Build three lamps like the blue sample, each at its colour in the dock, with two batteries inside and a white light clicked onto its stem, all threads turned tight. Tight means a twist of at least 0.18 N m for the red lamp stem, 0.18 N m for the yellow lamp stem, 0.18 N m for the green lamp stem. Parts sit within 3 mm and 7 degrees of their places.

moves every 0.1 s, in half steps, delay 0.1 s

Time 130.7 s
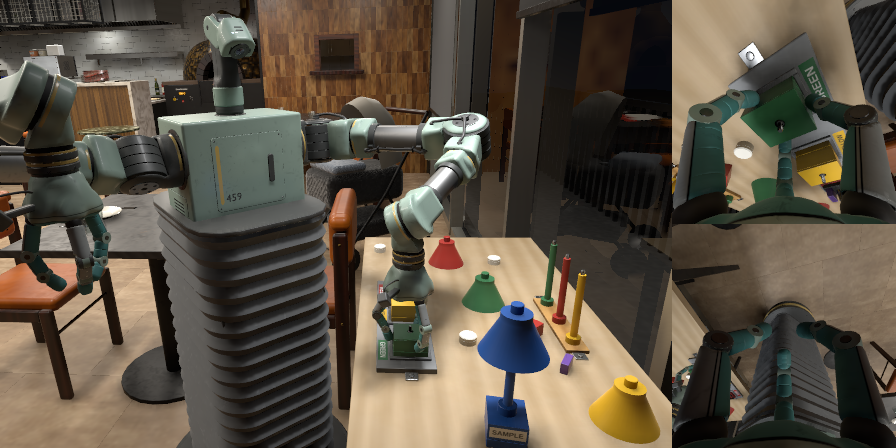C519 R410568400500600500432500574034t500475647i521513647m479512647e345528416 L532628455501600500400501510063t500536647i536481647m464481647e569541508

Lt500510500i506496500m493495500
Li502497500m496497500
Lm500499500
hold
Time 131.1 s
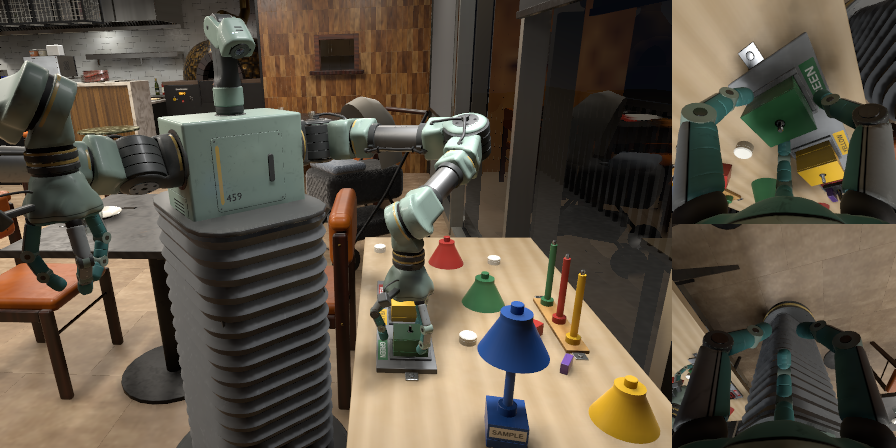C519 R410568400500600500432500574034t500475647i521513647m479512647e345528416 L532628455501600500400501510079t500546647i542477647m458476647e569541508

L500490502
L500476502m501501500
L500458502
L502446502
L502450502
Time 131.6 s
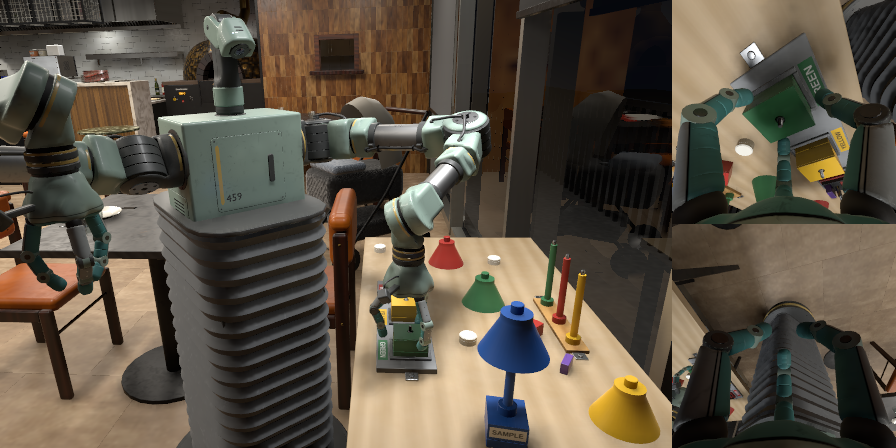C519 R410568400500600500432500574034t500475647i521513647m479512647e345528416 L532625455501600500401501510079t500547647i541476647m459476647e569539509

hold
hold
L499494504
hold
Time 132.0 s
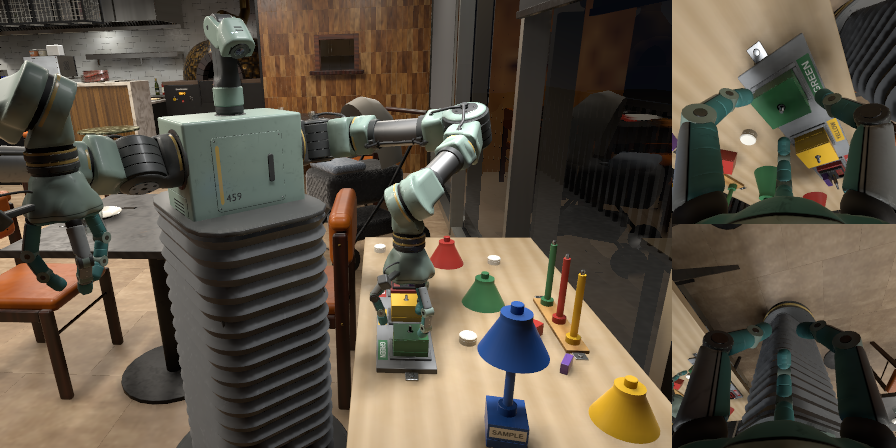C519 R410568400500600500432500574034t500475647i521513647m479512647e345528416 L532619455501600500401501510079t500547647i541476647m459477647e569535510

hold
L514474511500484500500t500496500i496502500m504502500
L531452518500464500500t500488500i490506500m510506500
L559432534500440500500t500488500i490506500m510506500
L583428547500422500500t500487500i489506500m511506500
